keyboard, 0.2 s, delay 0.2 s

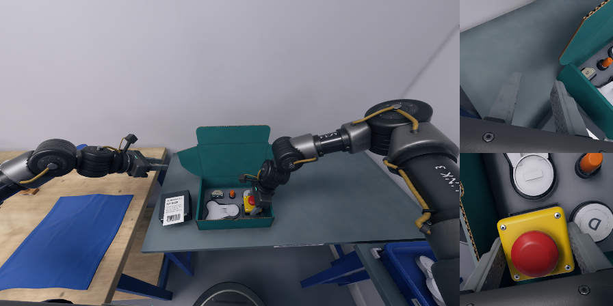R 90 583 311, -26 97 -1, -4 0 100, 67. L -274 458 415, 54 65 54, 70 0 -71, 35. Base. Camera 1521, 0 69 72, 100 0 0

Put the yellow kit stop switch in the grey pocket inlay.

R> x12
